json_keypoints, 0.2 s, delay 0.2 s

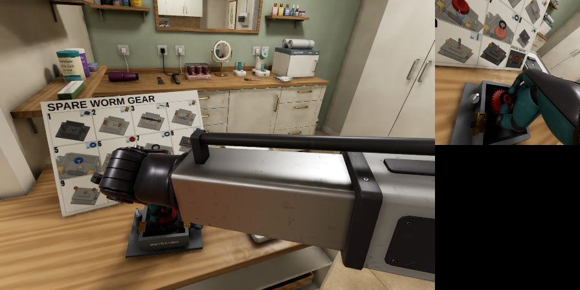R 332 609 890, 2 5 -100, 95 -30 0, 9, tips 17 26 105, 18 67 105, 7 32 74, -8 29 67, -17 31 60. Base. Camera -37 476 1297, 87 3 -50, 6 -100 4
{"arm": {"points": [330.0, 603.4, 1009.3, 318.2, 613.5, 889.5, 345.5, 604.8, 889.5], "thumb": [17.2, 26.2, 104.8], "index": [17.7, 67.2, 105.0], "middle": [6.9, 32.5, 74.1], "ring": [-8.1, 29.4, 67.3], "little": [-17.2, 31.2, 59.7]}, "base": [0.0, 0.0, 0.000]}

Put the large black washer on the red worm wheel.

{"arm": {"points": [329.5, 603.5, 1002.4, 319.5, 613.0, 882.6, 343.2, 605.4, 882.6], "thumb": [17.2, 27.7, 104.3], "index": [18.2, 64.7, 104.0], "middle": [6.8, 32.4, 74.0], "ring": [-8.8, 29.9, 65.9], "little": [-16.5, 31.3, 60.7]}}
